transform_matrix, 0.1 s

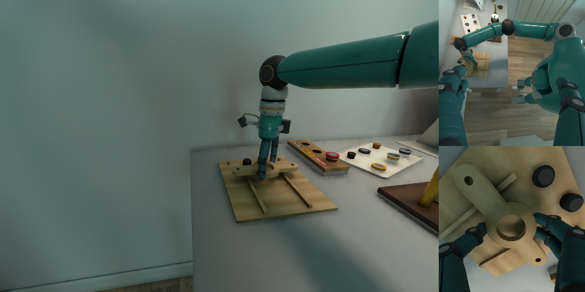R 596 -201 804, -2 0 -100, 84 -54 -1, 64, tips 0 -42 145, 12 38 147, -12 39 147. L 380 85 1381, -16 -67 -72, -98 5 17, 126, tips 0 75 145, 12 -74 147, -12 -74 147. Base. Head -9 24. Camera 199 -14 1052, 90 -14 -41, -15 -99 0
right matrix: 0.545 0.838 -0.017 0.596 0.838 -0.545 -0.004 -0.201 -0.013 -0.011 -1.000 0.804; gripper: 0.064; thumb: 0.000 -0.042 0.145; index: 0.012 0.038 0.147; middle: -0.012 0.039 0.147
left matrix: 0.074 -0.984 -0.160 0.380 -0.736 0.054 -0.674 0.085 0.673 0.167 -0.721 1.381; gripper: 0.126; thumb: 0.000 0.075 0.145; index: 0.012 -0.074 0.147; middle: -0.012 -0.074 0.147
base: 0.000 0.000 0.000
head: -0.150 0.420

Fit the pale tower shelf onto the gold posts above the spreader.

right matrix: 0.530 0.848 -0.017 0.598 0.848 -0.530 -0.005 -0.205 -0.013 -0.012 -1.000 0.833; gripper: 0.049; thumb: 0.000 -0.023 0.142; index: 0.012 0.023 0.145; middle: -0.012 0.023 0.145
left matrix: 0.073 -0.984 -0.159 0.380 -0.736 0.054 -0.675 0.085 0.673 0.167 -0.721 1.381
